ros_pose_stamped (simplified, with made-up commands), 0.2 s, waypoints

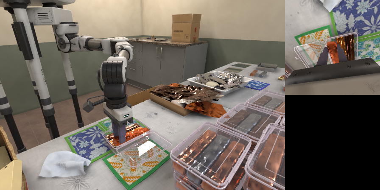R 607 -515 809, -1 0 -100, -64 77 1, 29. Camera 715 -956 1155, -5 91 -40, 100 5 -2
pose: {position: {x: 0.6070, y: -0.5149, z: 0.8087}, orientation: {x: 0.342, y: -0.940, z: -0.002, w: 0.005}}
gripper: {position: 0.0290}

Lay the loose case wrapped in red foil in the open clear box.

pose: {position: {x: 0.6064, y: -0.5142, z: 0.8002}, orientation: {x: 0.342, y: -0.940, z: -0.001, w: 0.004}}
gripper: {position: 0.0263}
